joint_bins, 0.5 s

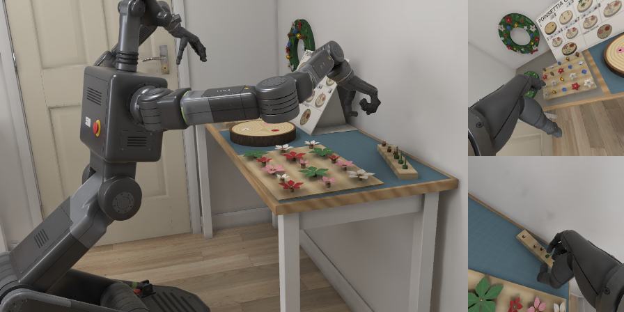R joints 111 55 -86 84 63 -77 52, 649 -384 137, 5 -2 -100, 92 -38 5, 14, tips 17 27 107, 17 67 108, 6 43 74, -10 40 66, -22 39 59. L joints 117 73 -62 102 85 -98 28, 477 395 264, 0 0 -100, -100 0 0, 96, tips 15 12 123, 21 -106 124, 4 -106 125, -13 -107 122, -28 -104 102. Torso joints 158. Base. Camera -425 -1444 501, 48 82 -30, 85 -52 -5

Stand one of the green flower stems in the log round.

104 121 131 68 133 170 85 36 128 128 128 128 128 128 128 128 128 128 128 128 128 128 128 128 128 128 128 128 128 128 255 128 128 128 128 128 128 128 128 128 128 128 128 128 128 128 128 128 128 128
